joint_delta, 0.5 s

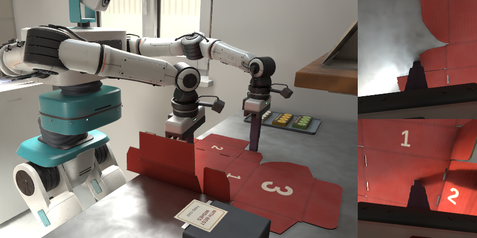R joints 103 25 -111 81 -71 71 -129, 529 -105 15, 0 13 -99, -1 -99 -13, 0. L joints 98 6 -120 35 -61 81 -156, 635 148 13, 0 0 -100, 0 -100 0, 0. Torso joints 302. Base. Camera 877 -794 404, -46 83 -30, 87 49 3

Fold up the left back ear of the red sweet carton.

R487497496495496489497500 L519474515460508541491500 T499 B500500500
